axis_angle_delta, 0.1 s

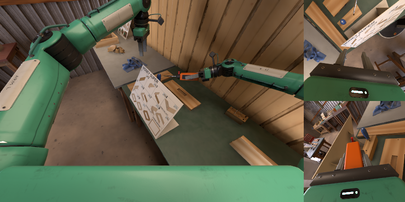R 657 -227 1062, 21 88 -43, 82 -40 -41, 42. L 722 46 1191, 0 0 -100, -96 28 1, 48. Base. Head 0 50. Camera 134 -2 1458, 64 0 -77, 0 -100 0

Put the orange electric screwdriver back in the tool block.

right position: 0.2 0.8 0.6; rotation: -0.22 0.91 -0.34 9.2; gripper: 3.2
left position: 0.0 0.0 0.0
base: 0.0 0.0 0.0
